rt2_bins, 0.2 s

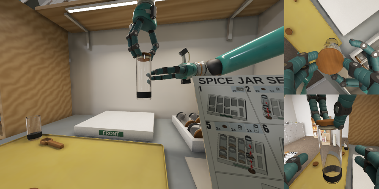R 517 -105 282, 0 100 -10, 100 0 0, 88, tips 0 -53 145, 12 51 146, -12 52 146. L 517 -69 347, 0 3 -100, 53 -84 -2, 43, tips 0 28 144, 12 -32 147, -12 -32 146. Base. Camera 188 -13 236, 99 -14 -8, -14 -99 0

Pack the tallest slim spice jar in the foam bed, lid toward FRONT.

0 128 141 120 128 128 128 106 128 130 128 128 121 128 128 122 128 128 128 128 128 128 128 199 128 128 128 128 128 128 128 128 128 128 128 128
